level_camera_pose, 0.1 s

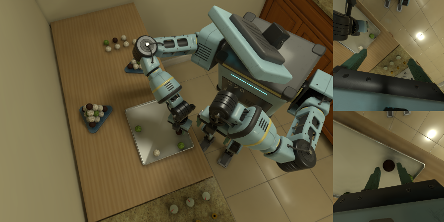R 59 1104 484, 0 100 0, 85 0 -52, 44. L 171 825 351, 0 100 0, 79 0 -61, 110. Base. Camera 1151, 0 88 47, 100 1 0
R515776371500600500585500448044 L543706338500600500579500439110 B500500500

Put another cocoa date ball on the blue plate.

R515780371500600500585500448041
